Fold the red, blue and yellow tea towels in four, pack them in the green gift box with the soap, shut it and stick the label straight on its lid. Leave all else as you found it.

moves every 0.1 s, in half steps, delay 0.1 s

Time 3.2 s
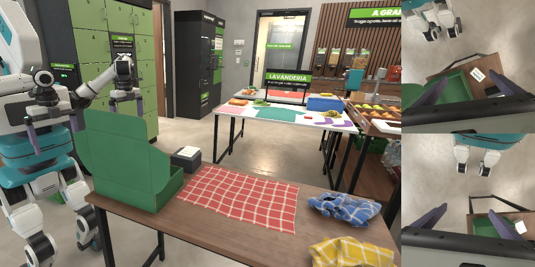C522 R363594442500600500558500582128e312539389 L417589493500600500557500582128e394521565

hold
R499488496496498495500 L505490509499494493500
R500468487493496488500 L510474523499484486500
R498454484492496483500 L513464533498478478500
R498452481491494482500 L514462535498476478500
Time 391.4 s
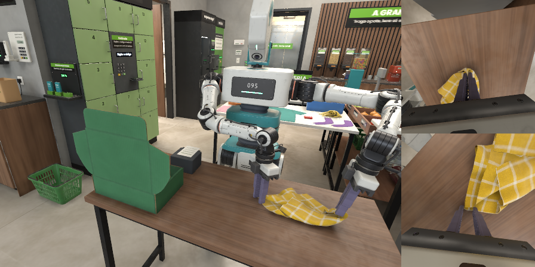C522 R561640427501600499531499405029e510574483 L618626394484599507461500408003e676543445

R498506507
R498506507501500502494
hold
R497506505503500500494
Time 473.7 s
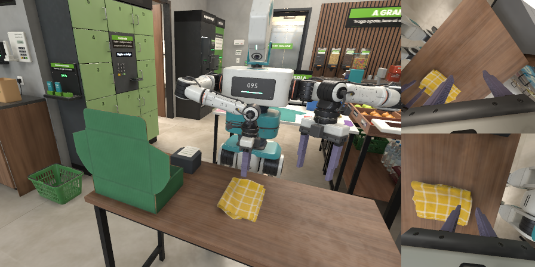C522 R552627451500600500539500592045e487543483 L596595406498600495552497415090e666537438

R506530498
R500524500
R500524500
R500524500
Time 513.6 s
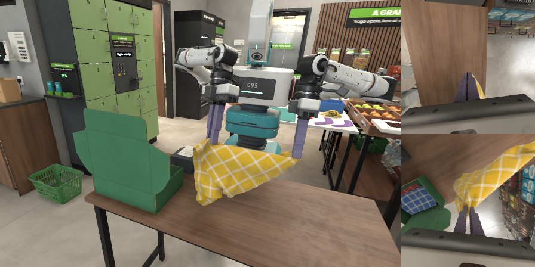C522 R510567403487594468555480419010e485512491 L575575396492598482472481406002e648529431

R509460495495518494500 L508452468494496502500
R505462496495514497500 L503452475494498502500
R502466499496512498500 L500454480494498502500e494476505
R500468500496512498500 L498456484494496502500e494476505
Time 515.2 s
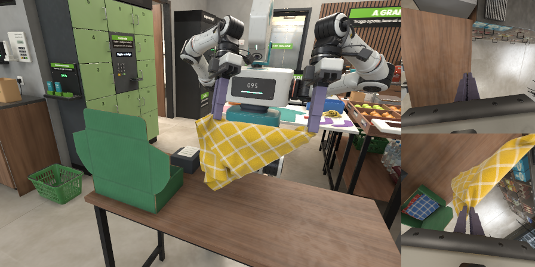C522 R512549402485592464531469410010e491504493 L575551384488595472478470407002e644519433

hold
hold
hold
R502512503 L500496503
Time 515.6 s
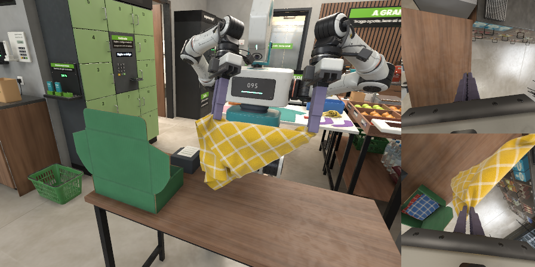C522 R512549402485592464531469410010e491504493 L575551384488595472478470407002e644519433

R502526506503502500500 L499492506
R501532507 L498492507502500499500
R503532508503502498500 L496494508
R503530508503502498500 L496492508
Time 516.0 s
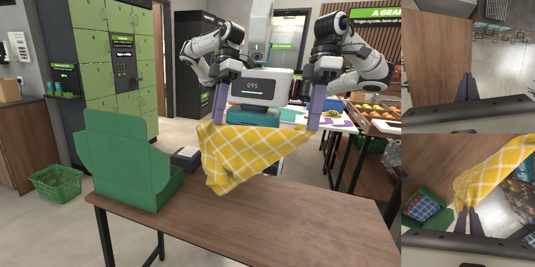C522 R512553403485592465530471409010e490505492 L575550385489595472478471407002e644518433

R503530508503502498500e493504501 L499492508501500502500
R503530508502502499500 L499492508
R505528509502502499500 L500496510
R506530518505502496500 L502508522503498498500
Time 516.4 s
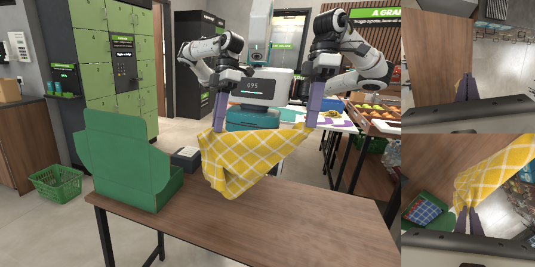C522 R513560404485593467528472408010e488507492 L575548387488596473478471407002e643517433

R507530528506504495500 L506520531506496498500
R507530532508504497500 L508524537506496498500
R509530534508502497500 L510526538507498499500
R509530534508502497500 L508526537507498499500
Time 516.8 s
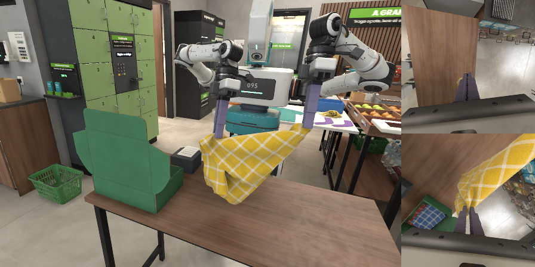C522 R515567410487595471525475407010e484509493 L575551393490596476480474406002e646519433

R509528534508502497500 L507526538506498498500
R510530538508502497500 L509528541508498497500e517502505
R510530543506502495500e481498512 L510530545508498497500e519506505
R510530545508502497500 L511530547508498497500
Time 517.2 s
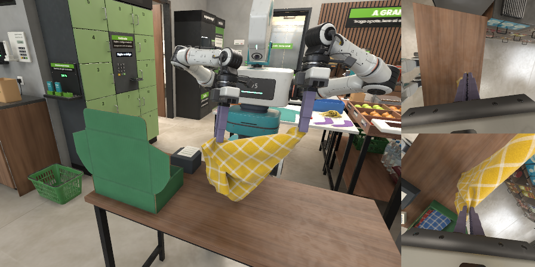C522 R517574417489596476523479405009e480510495 L577557402492598480481479404002e650521433

R510530545508502497500 L511532547508498497500
R510532545508502497500 L511532547509498498500
R509532544508502497500 L510532548509498498500
R509530544508502497500 L509530547508498497500
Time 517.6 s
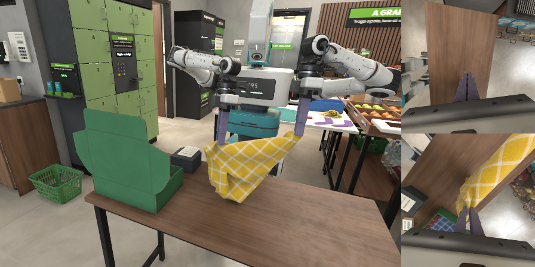C522 R519581428491598481521483404009e476511497 L580564412494599485482484403002e654524434

R512532544508502497500 L510530545508498497500
R510532545508502497500 L511530547508498497500
R510530545508502497500 L511530547508498497500
R512528544506502498500e489502509 L510530545506498498500
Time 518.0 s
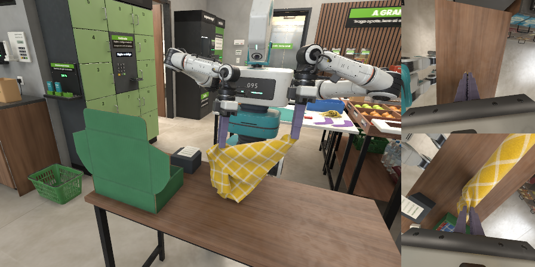C522 R521588439494599487519488403009e471513499 L582572424496600491484490402002e657527434

R512528544506502498500e489500509 L509530544506498498500e511504504
R509528544508502497500e488504507 L508528542506498498500
R509528544508502497500 L508526542507498499500
R509528544508502497500 L508528542506498498500
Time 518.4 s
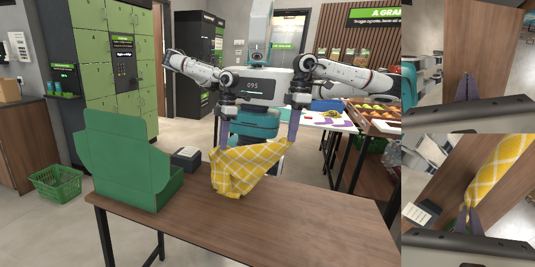C522 R524594447495599491517492402009e470513501 L584578433498600494485494401002e658528435

R510528545506502498500 L508528542506498498500
R510528545506502498500 L508528542508498497500
R510526543506502495500 L509526541506498498500
R510524538505502496500 L506522533
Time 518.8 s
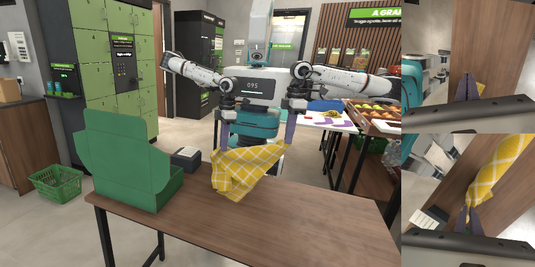C522 R526600457497600495516496401009e467516502 L586584442500600499486499401002e660530435

R507524532504500499500 L505516526
R508522529504500499500 L507514522502500499500
R509522528 L506514521
R509522528502500499500 L504514522
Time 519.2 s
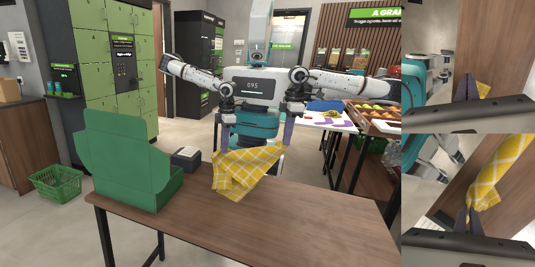C522 R528606465499600499515499401009e466518502 L587588449500600500487500401002e660532435

R508520527503500498500e500502500 L504514522
R504512515 L504508512
R501504504 L502502503
hold
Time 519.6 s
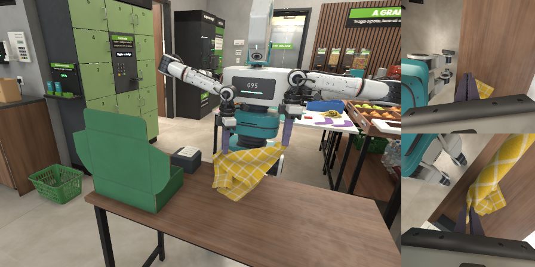C522 R529610470500600500515500401009e465519502 L588591453500600500487500401002e661533435

hold
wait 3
R500518503 L497518500
R501538504 L496536498
R501548504 L498542497e502514499
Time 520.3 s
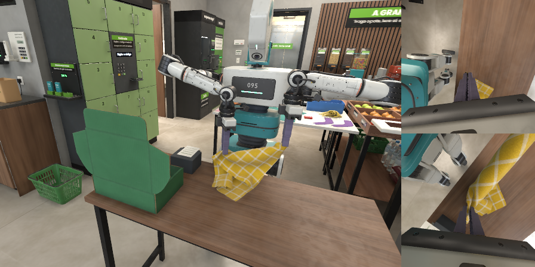C522 R529611470500600500515500401009e465520502 L588592453500600500487500401002e661534435

R500546503498500501500 L499542498e500512500
R501544504 L497542500
R501540504498500501520 L496538498
R501528502500500500500 L499522498
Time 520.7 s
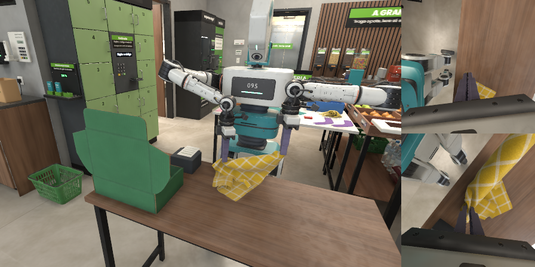C522 R529621471500600500515500401009e466525499 L588602452500600500487500401002e660537435

R500510500500498500530 L500508500
R498496501
R500482500 L500500500
R501462492500496500500
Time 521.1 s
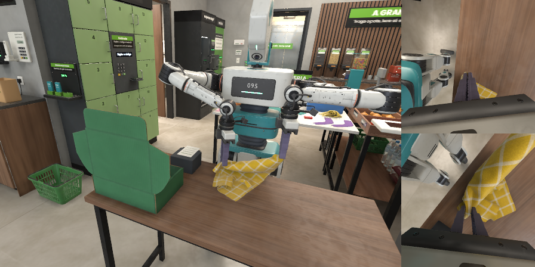C522 R529625472499600500515500401030e466527498 L587605452500600500487500401002e660539434

R500446484500490500500
R500440480500486500500e500470510
R502444476500484500500e505472506
R505466458500482500500e515488490
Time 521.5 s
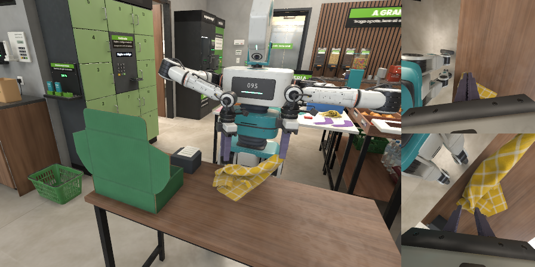C522 R530612468499600500523500403039e466520500 L587605452500600500487500401002e660539434

R509490440500478500500
R511500430500474500500
R511502430500474500500
R510502431500474500500
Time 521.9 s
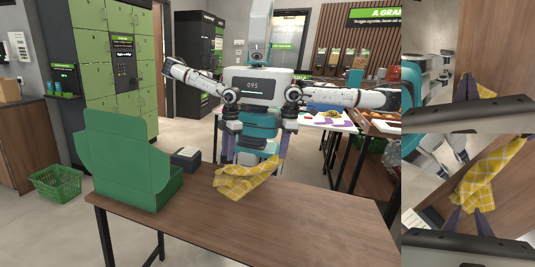C522 R531610457500600500538500407039e471522496 L587605452500600500487500401002e660538434

R510504431500474500500
R512520437498478501500
R514540446497482500500
R513548449497482500500
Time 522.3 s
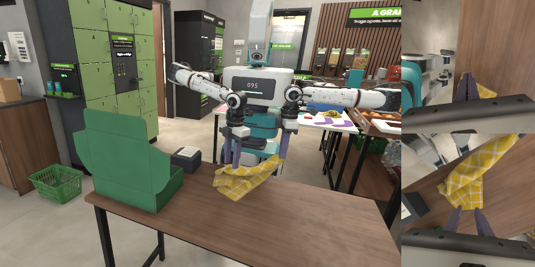C522 R534613441499600501556501417039e480529487 L587605452500600500487500401002e660538434

R513550449498482501500e541532475
R513550449498482501500
R511544453499484498500
R508526471499490498500
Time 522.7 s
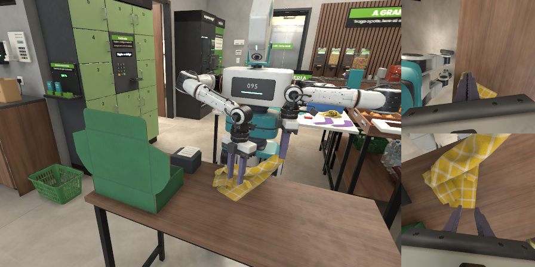C522 R537624429499600501567501426039e489538482 L587605452500600500487500401002e660539434

R503508490
hold
hold
R500506500 L500500500500538500500
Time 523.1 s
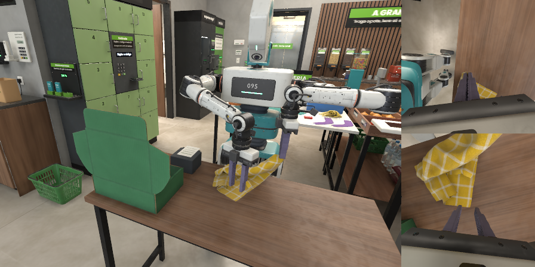C522 R538626427500600500569500428039e490539482 L587605452500600500487500401002e660539434

R500514500 L500500500500574500500
R500516500 L500500500500586500500e500498500
R499514498 L500498500500588500500
R500514500 L500498500498590501500
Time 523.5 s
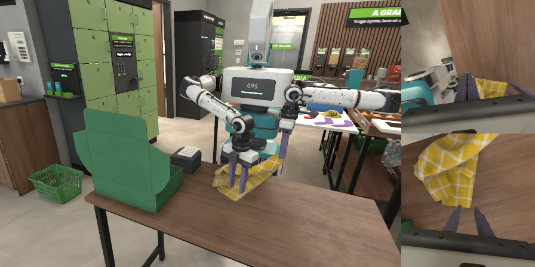C522 R538628427500600500569500428039e491540482 L587605452500600500446500416002e660539434

R500516500 L500500500498588501500
R499514498 L499500498500588500500
R499514498 L500500500500588500500e498498501
R500516500 L500500500500588500500
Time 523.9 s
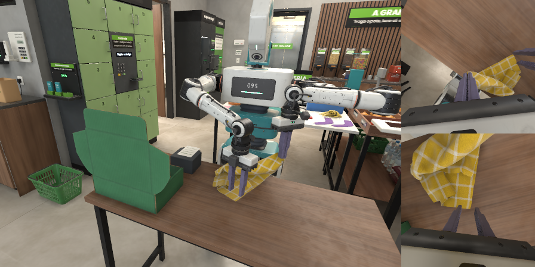C522 R537631427500600500569500428039e491542481 L587605452500600500405500469002e660540434

R500516500 L500500500500590500500
R502514499 L500500500500590500500
R500514500 L500500500500588500500
R500514500 L500500500500588500500e500500500
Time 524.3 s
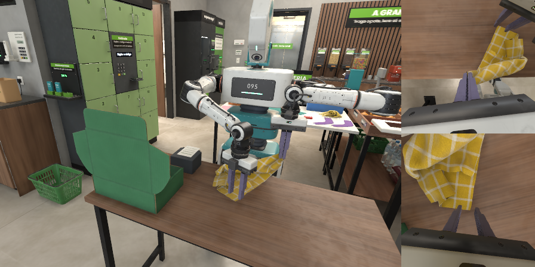C522 R537635427500600500569500427039e491544481 L587605452500600500407500536002e660541434

R500514500 L500500500500582500500
L500502500500552500500
R500504500
hold
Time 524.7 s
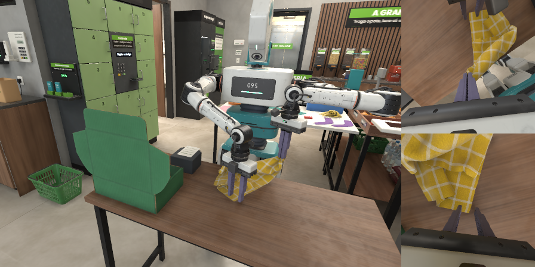C522 R538638427500600500569500428039e492546481 L587605452500600500440500580002e660541434

hold
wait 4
R500502500
R500506500
R500508500
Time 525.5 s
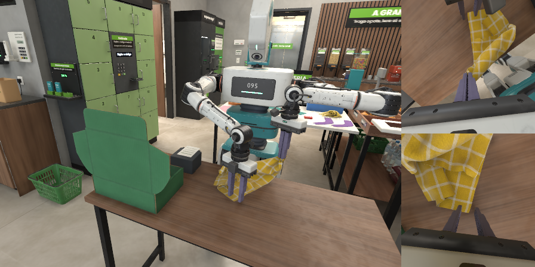C522 R537638427500600500569500427039e492546481 L587605452500600500440500580002e660541434

R500506500
R500506500
R500506500
R500506500
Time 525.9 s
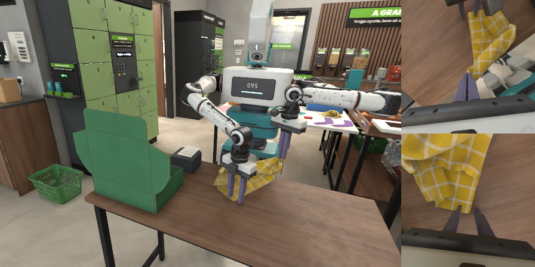C522 R537639427500600500569500427039e492547481 L587605452500600500440500580002e660541434

R500506500
R500508500
R500508500500500500495
R500506500
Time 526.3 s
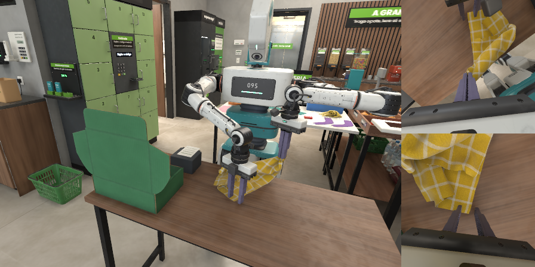C522 R537640427500600500569500427040e493547481 L587605452500600500440500580002e660541434

hold
hold
hold
hold
